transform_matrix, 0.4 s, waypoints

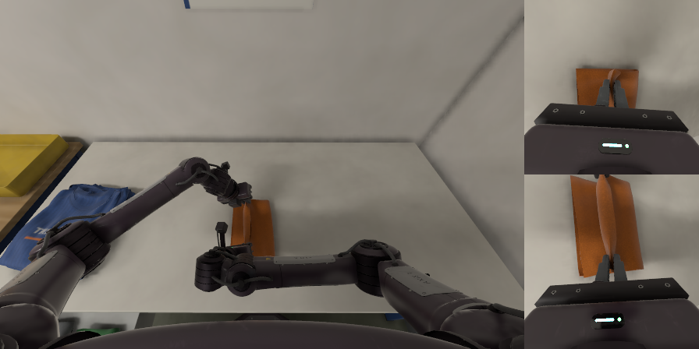R 368 54 864, 55 -30 -78, 0 -93 36, 8. L 543 61 864, 26 -34 -90, 0 -94 35, 8. Base. Head 0 50. Camera 133 1 1513, 64 0 -77, 0 -100 0
right matrix: 0.838 -0.003 0.546 0.368 0.193 -0.934 -0.301 0.054 0.511 0.358 -0.782 0.864; gripper: 0.008
left matrix: 0.966 -0.002 0.260 0.543 0.090 -0.935 -0.342 0.061 0.244 0.354 -0.903 0.864; gripper: 0.008
base: 0.000 0.000 0.000
head: -0.001 0.871

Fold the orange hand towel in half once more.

right matrix: 0.839 -0.004 0.544 0.366 0.242 -0.893 -0.379 0.074 0.488 0.450 -0.748 0.845; gripper: 0.006
left matrix: 0.966 0.000 0.257 0.542 0.116 -0.893 -0.436 0.082 0.230 0.451 -0.863 0.845; gripper: 0.005
base: 0.000 0.000 0.001
